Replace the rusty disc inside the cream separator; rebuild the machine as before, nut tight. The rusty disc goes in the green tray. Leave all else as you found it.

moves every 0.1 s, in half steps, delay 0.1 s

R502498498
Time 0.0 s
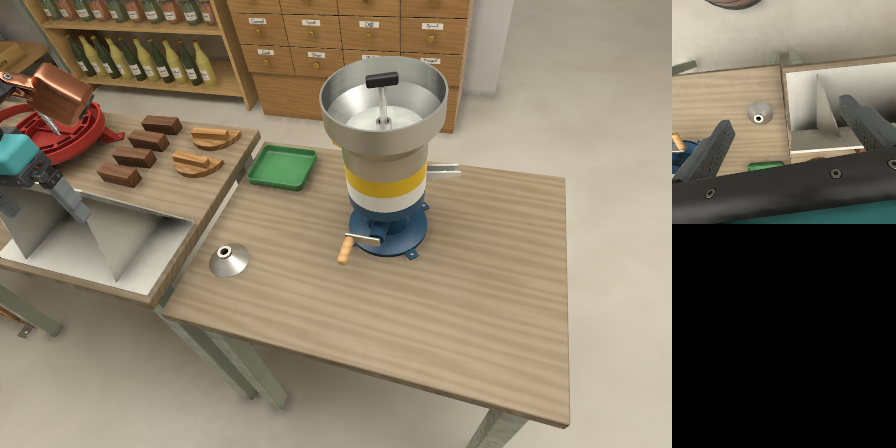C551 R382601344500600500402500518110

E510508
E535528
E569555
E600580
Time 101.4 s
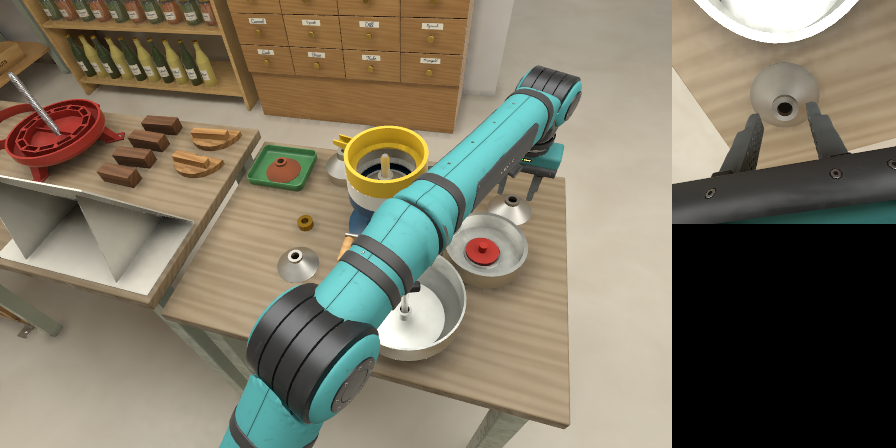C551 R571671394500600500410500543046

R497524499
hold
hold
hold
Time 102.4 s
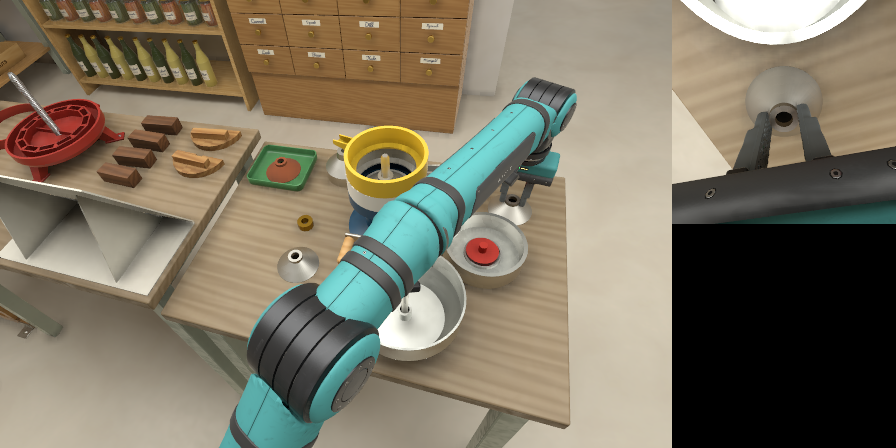C551 R571674394500600500410500543028

R497468499
R495438498
R490410498
R481386498
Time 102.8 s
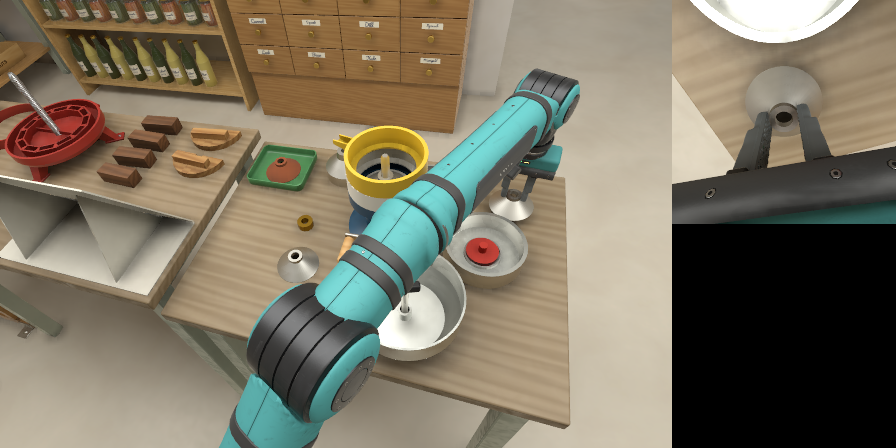C551 R571666394500600500410500543028

R470374497
R459372497
R447372496
R438376496
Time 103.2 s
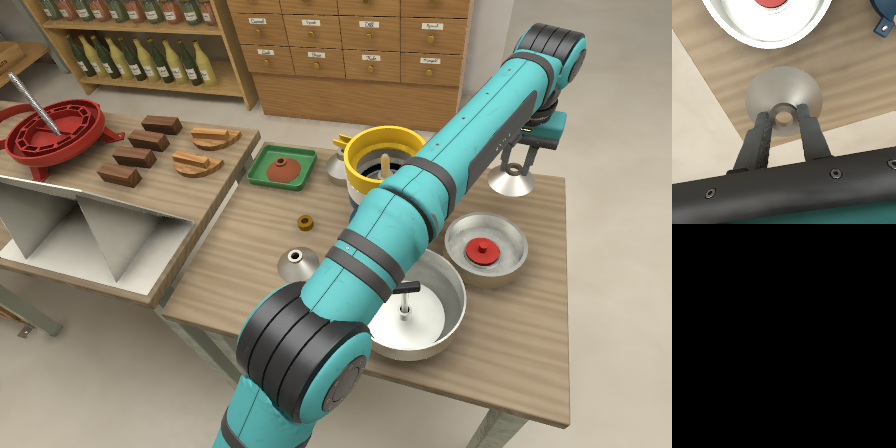C551 R565645394500600500410500543028

R429380494
R420388494
R410396492
R400408490
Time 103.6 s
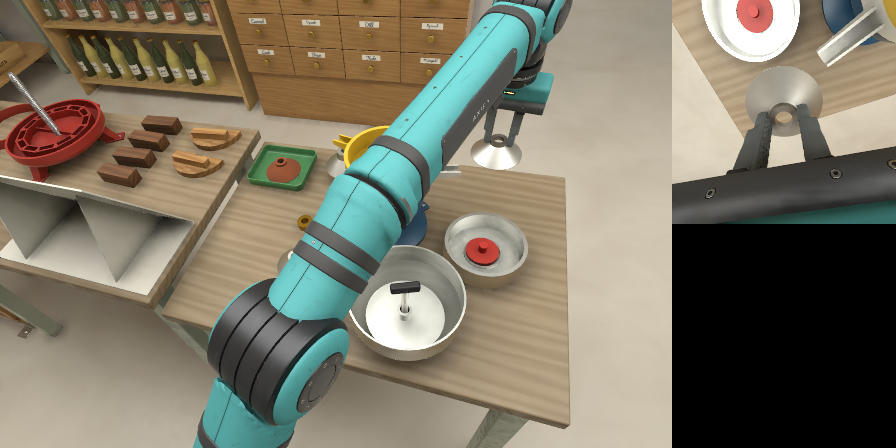C551 R552626393500600500410500543028

R389420491
R381434488
R374450487
R368468488
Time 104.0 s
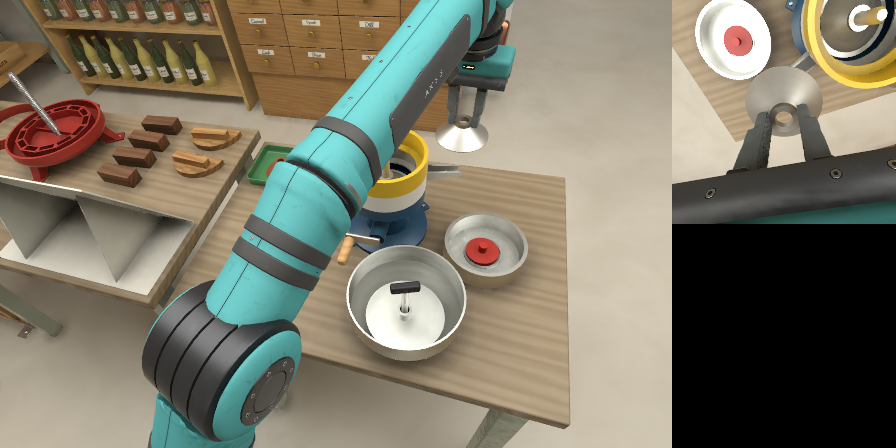C551 R533615392500600500410500543028

R366486488
R373504489
R385516491
R412520493
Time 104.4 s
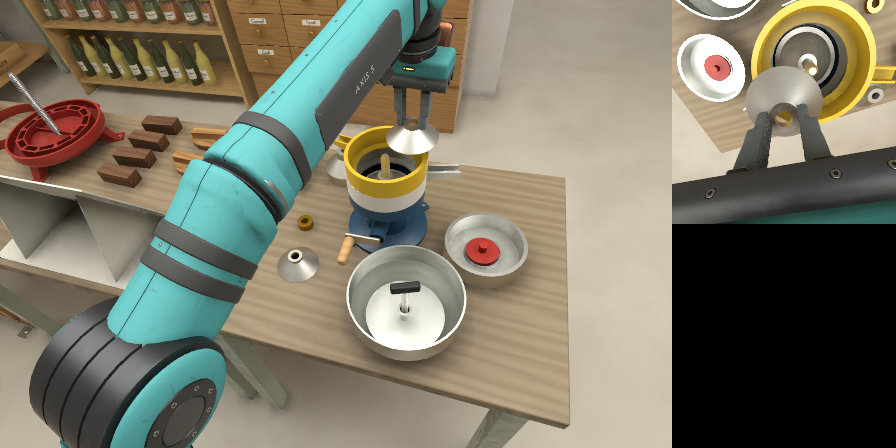C551 R510615390500600500410500543028

R440518495
R468510498
hold
hold
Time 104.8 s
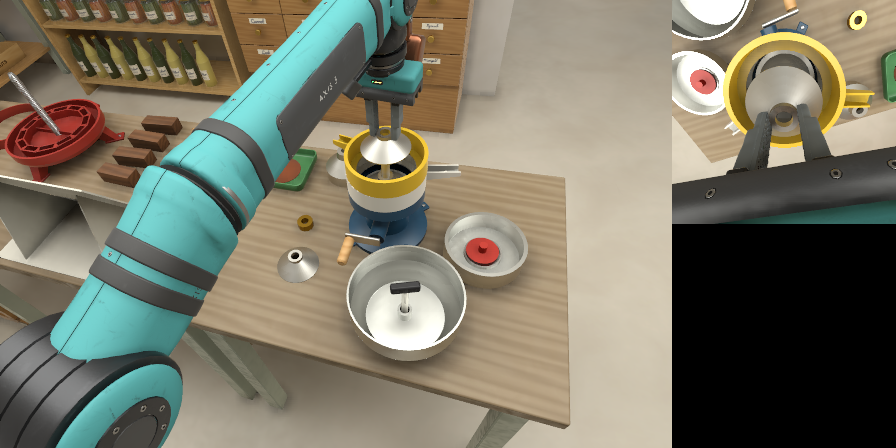C551 R505617390500600500410500543028

hold
R496508497
R496522497
R497542499
R499556498
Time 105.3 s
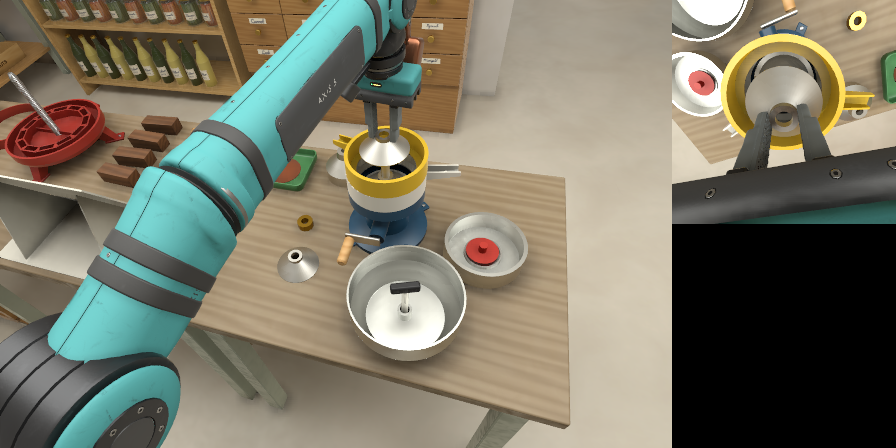C551 R505620390500600500410500543028

R499568498
R499572498
R497568499
R497562499
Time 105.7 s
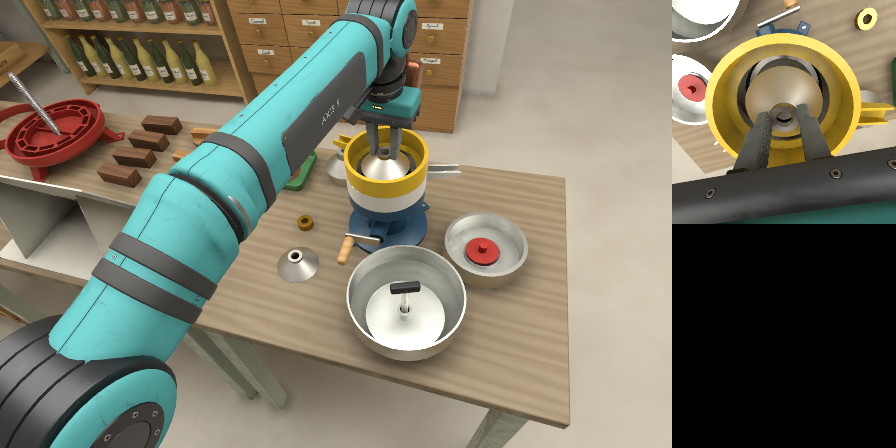C551 R505632390500600500410500543028

R496548497
R496534497
R497518499
hold
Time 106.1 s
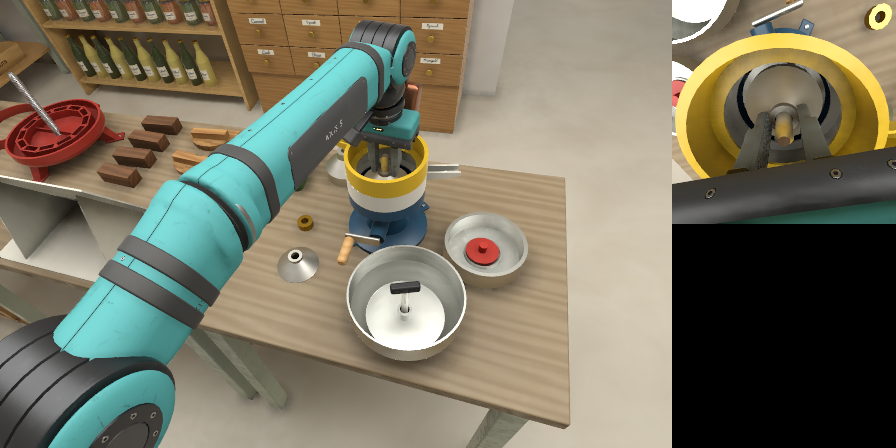C551 R505641390500600500410500543028

hold
hold
R499498498500500500518
hold
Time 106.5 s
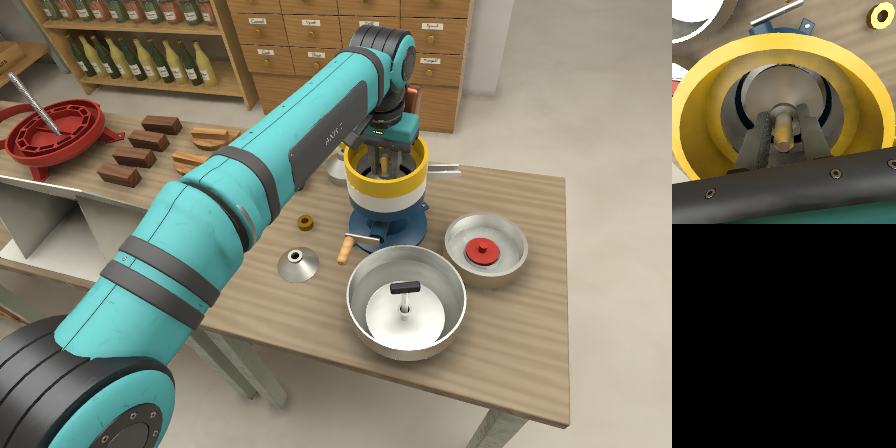C551 R505641390500600500410500543030

hold
hold
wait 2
R496484497
R496468497
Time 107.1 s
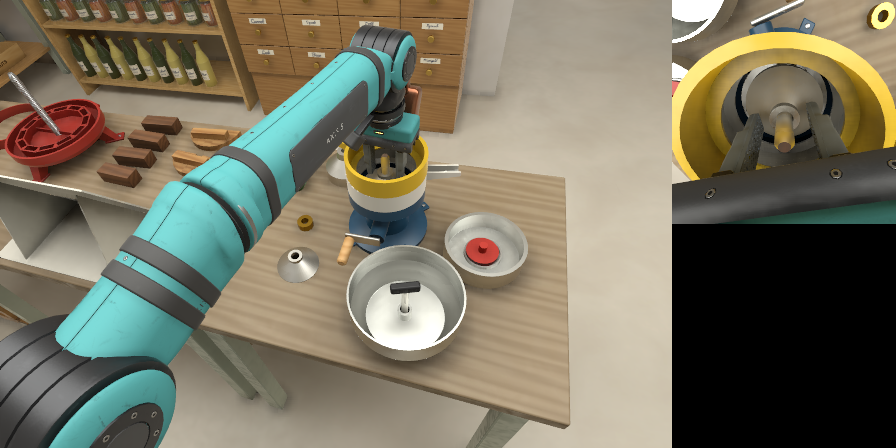C551 R505640390500600500410500543046

R496438497
R496416497
R492406497
R481410493
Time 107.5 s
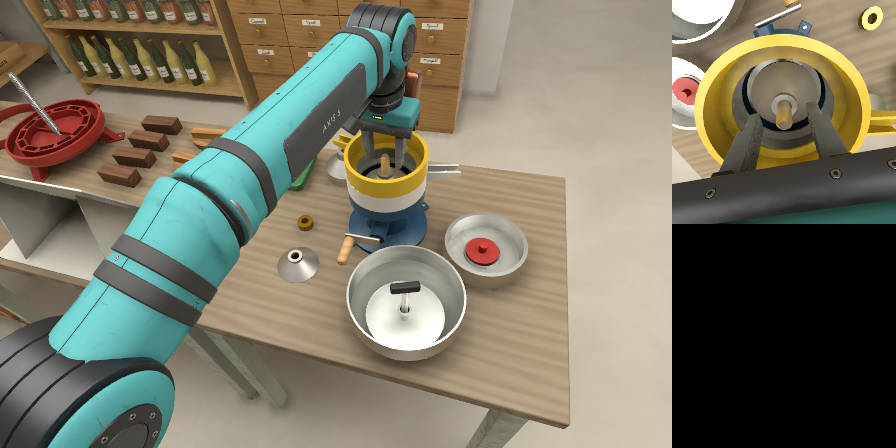C551 R504629389500600500410500543046

R451422486
R420436476
R391464468
R378496463
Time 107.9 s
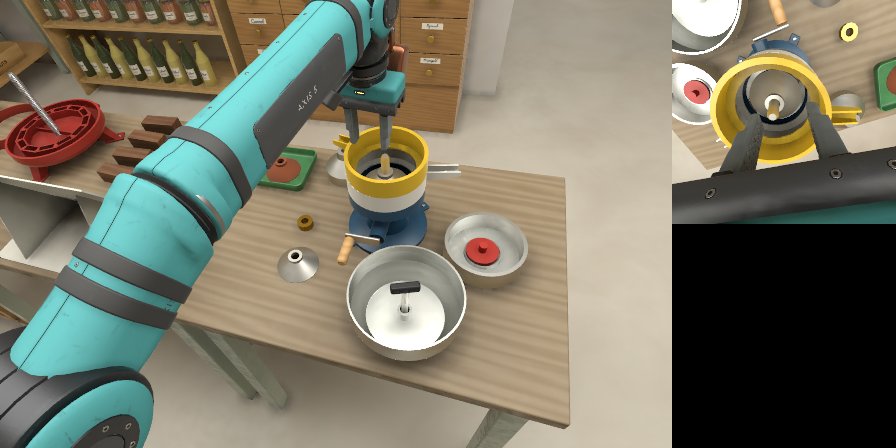C551 R491618386500600500410500543046

R377530461
R380550462
R389570462
R400582461
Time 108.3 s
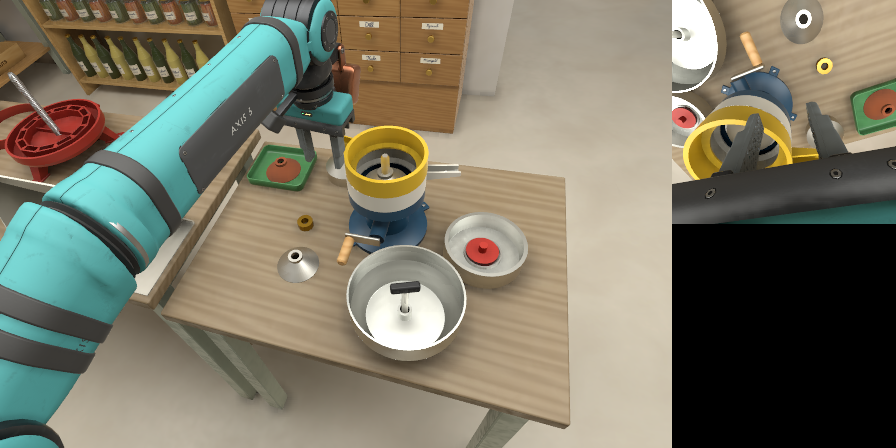C551 R474625380500600500410500543046

R413596462
R425604463
R441614464
R454620464
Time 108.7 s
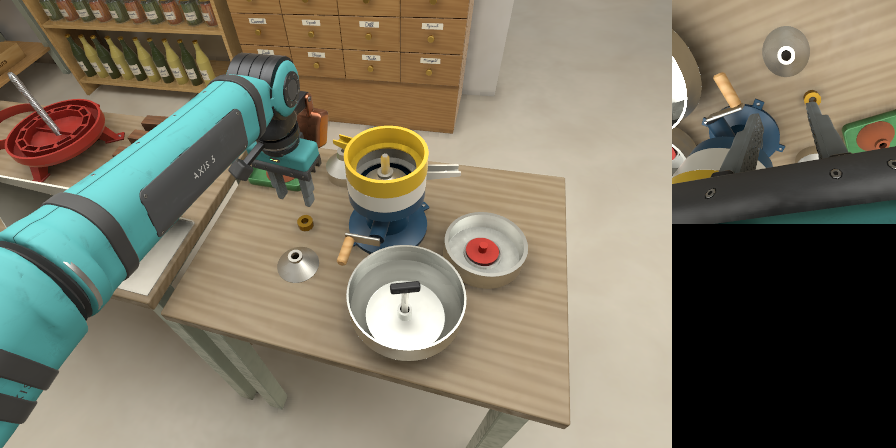C551 R460646374500600500410500543046

R468618466
R478608468
R488584475
R491560482
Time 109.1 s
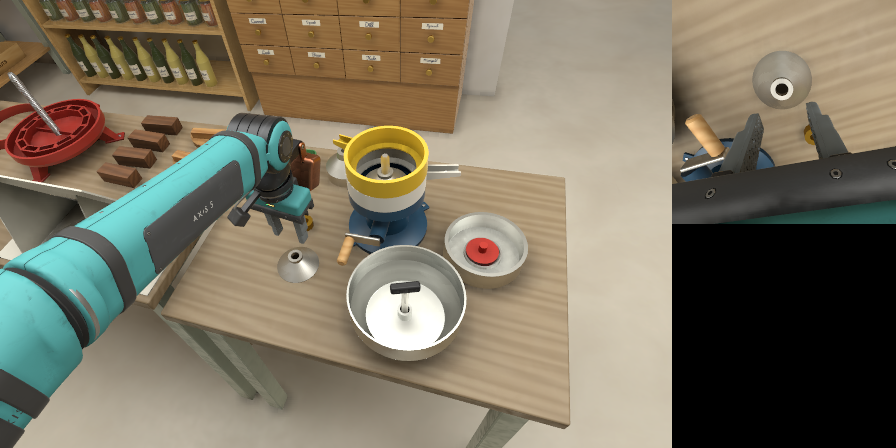C551 R456662369500600500410500543046

R495532489
hold
hold
hold
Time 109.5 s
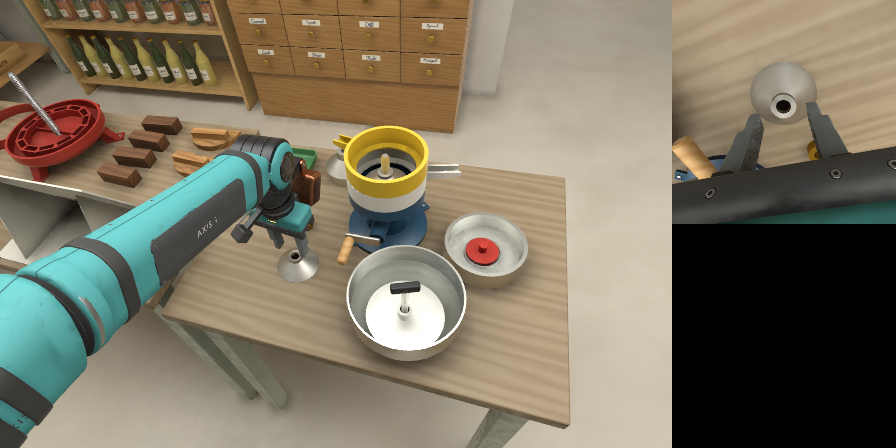C551 R456666368500600500410500543046

hold
hold
R502498499
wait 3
R499512498
R499528498
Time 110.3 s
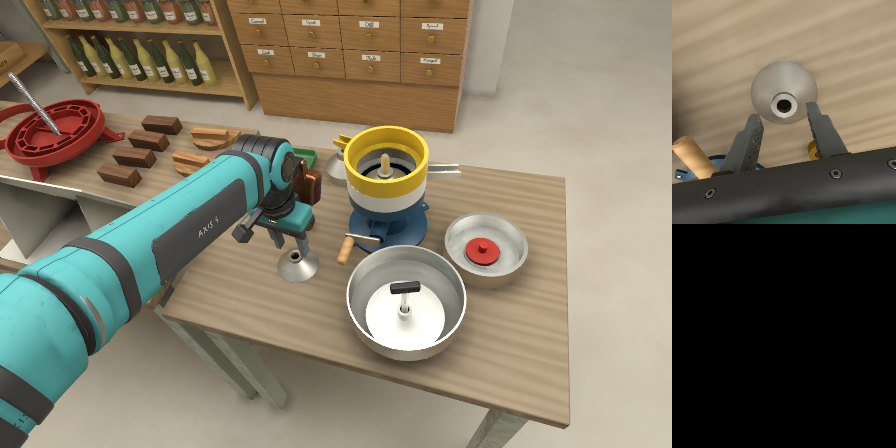C551 R456666368500600500410500543046

R499540498
R499538498
R499526498
hold
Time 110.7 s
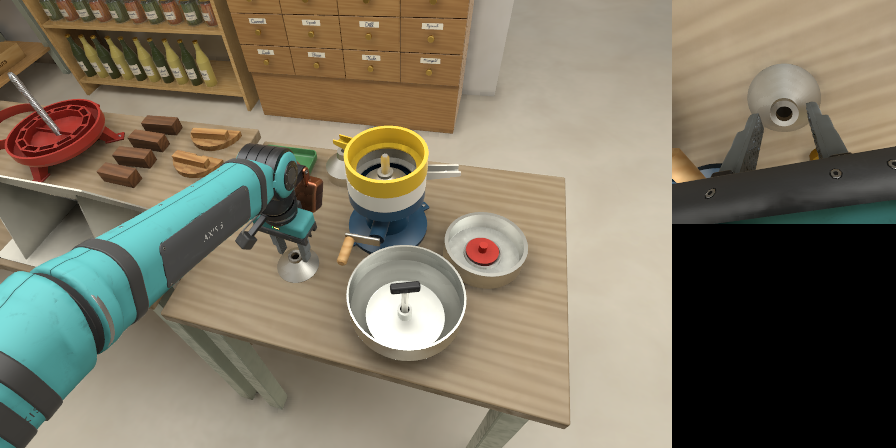C551 R456673368500600500410500543046

hold
hold
hold
R499498498500500500460
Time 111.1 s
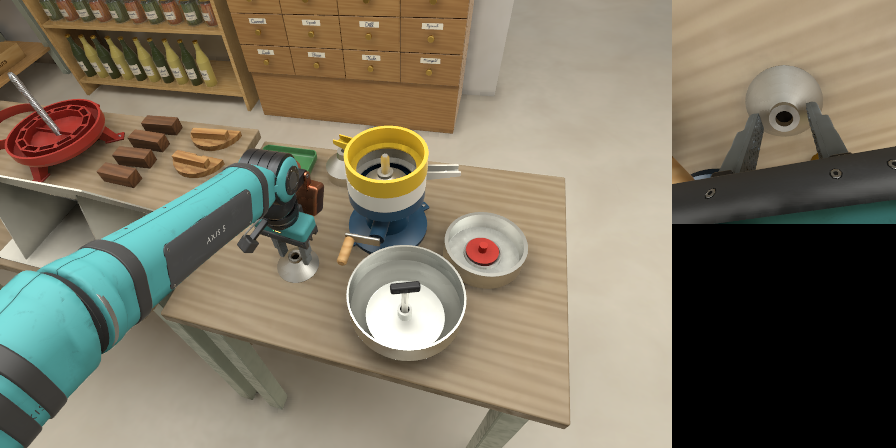C551 R456674368500600500410500543044

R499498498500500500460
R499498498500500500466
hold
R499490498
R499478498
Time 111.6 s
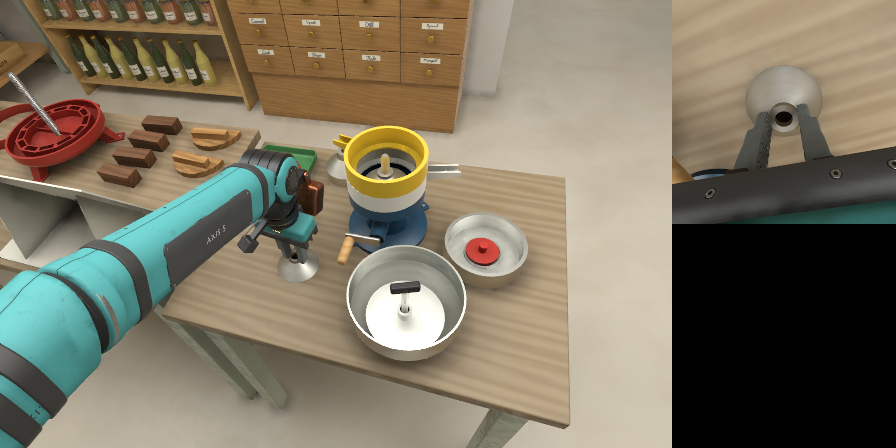C551 R456674368500600500410500543028

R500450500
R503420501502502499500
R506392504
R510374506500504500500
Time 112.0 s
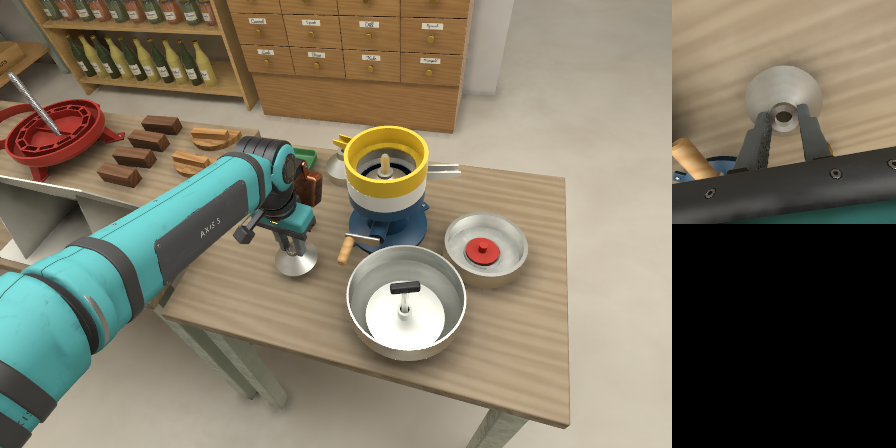C551 R456663369500600500410500544028

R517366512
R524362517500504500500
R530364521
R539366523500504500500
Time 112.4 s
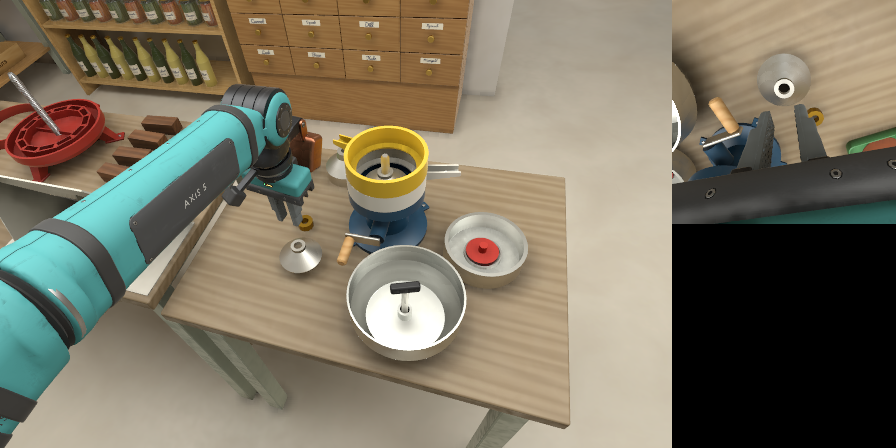C551 R460640371500600500411500545002

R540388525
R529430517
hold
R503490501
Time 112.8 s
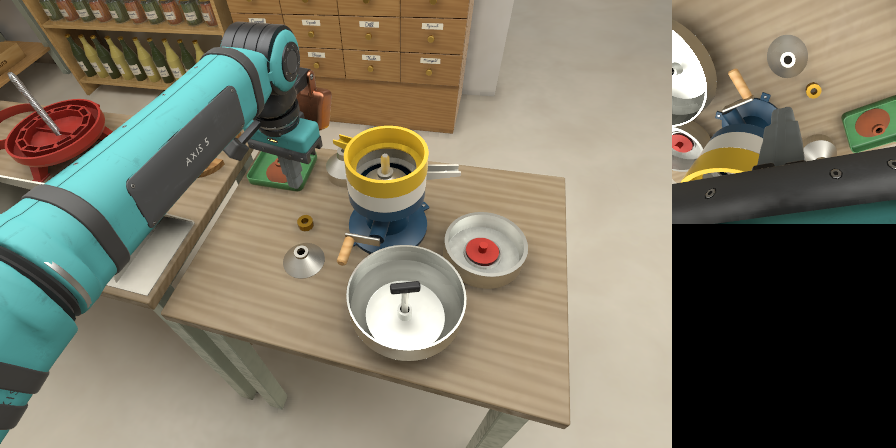C551 R466626375500600500411500547000

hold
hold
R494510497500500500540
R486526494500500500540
